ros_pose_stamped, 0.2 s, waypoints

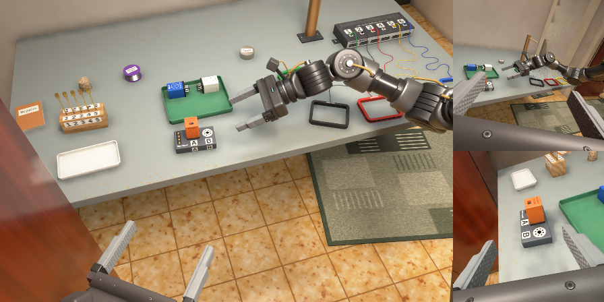R 611 -366 102, 77 50 -39, 54 -84 -1, 88. L 524 103 334, 4 -100 -7, -100 -4 7, 110. Camera 348 276 828, 26 -56 -79, -92 -39 -2
right_pose: {position: {x: 0.6112, y: -0.3663, z: 0.1020}, orientation: {x: -0.802, y: -0.232, z: -0.527, w: 0.159}}
right_gripper: {position: 0.0880}
left_pose: {position: {x: 0.5240, y: 0.1029, z: 0.3338}, orientation: {x: 0.544, y: -0.489, z: 0.474, w: 0.490}}
left_gripper: {position: 0.1100}

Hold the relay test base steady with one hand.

right_pose: {position: {x: 0.6245, y: -0.3640, z: 0.0814}, orientation: {x: -0.809, y: -0.237, z: -0.516, w: 0.152}}
left_pose: {position: {x: 0.5236, y: 0.1030, z: 0.3341}, orientation: {x: 0.544, y: -0.489, z: 0.474, w: 0.490}}
